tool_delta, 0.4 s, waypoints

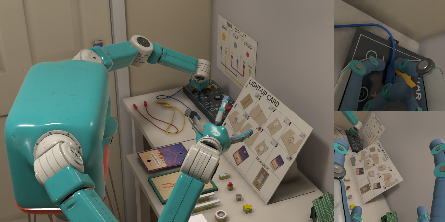R 123 728 1198, 30 11 95, 94 12 -31, 126, tips 0 -73 123, 72 0 123, 0 72 123, -72 0 123. L 120 1113 2175, 1 70 72, 0 -72 70, 0, tips 0 18 123, 17 0 123, 0 17 79, -17 0 123. Base. Camera 1159, -1 50 87, 100 2 0

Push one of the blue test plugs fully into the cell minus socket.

R500499500 L517499504500492508500t500500500i500500500m500500500r501500500
